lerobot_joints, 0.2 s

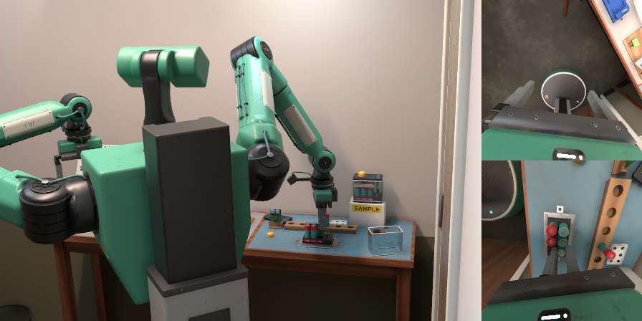R joints 129 16 131 120 66 32 8, 334 -570 60, 0 1 -100, 90 -43 0, 16. L joints 103 36 -82 117 -74 99 -97, 463 107 280, 0 0 -100, 0 -100 0, 110. Torso joints 530. Camera -1248 378 806, 88 -38 -28, -41 -91 -5
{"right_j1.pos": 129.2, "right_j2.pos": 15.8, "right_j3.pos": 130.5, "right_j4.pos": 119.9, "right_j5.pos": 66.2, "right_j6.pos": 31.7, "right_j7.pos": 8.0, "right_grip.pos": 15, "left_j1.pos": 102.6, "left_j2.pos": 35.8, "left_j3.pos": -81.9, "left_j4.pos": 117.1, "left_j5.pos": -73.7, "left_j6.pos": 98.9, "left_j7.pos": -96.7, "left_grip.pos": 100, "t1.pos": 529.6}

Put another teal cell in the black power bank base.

{"right_j1.pos": 128.8, "right_j2.pos": 15.9, "right_j3.pos": 130.8, "right_j4.pos": 119.7, "right_j5.pos": 66.2, "right_j6.pos": 31.7, "right_j7.pos": 8.2, "right_grip.pos": 0, "left_j1.pos": 102.6, "left_j2.pos": 35.8, "left_j3.pos": -81.9, "left_j4.pos": 117.1, "left_j5.pos": -73.7, "left_j6.pos": 98.9, "left_j7.pos": -96.7, "left_grip.pos": 100, "t1.pos": 529.6}
